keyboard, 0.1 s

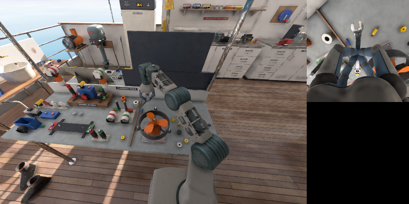R -47 565 596, 0 100 0, 17 0 -98, 8, tips 0 -14 155, 14 0 155, 0 13 155, -14 0 155. Base. Head 9 45. Camera 735, 0 71 71, 100 0 0

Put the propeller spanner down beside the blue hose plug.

> f27 x8
